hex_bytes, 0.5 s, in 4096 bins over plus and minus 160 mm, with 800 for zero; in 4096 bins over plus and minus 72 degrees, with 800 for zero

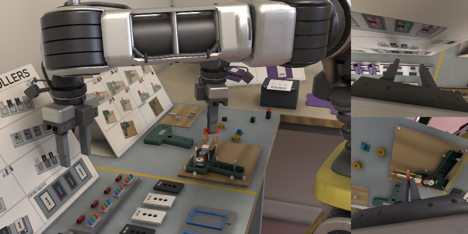R 92 418 1012, 0 100 0, 16 0 -99, 6. L -212 395 802, 0 100 0, 49 0 87, 52. Base. Camera 495, 0 36 93, 100 1 0

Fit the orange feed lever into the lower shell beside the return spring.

7ADB4F870805802A49FFA80080080080080080085D800800800
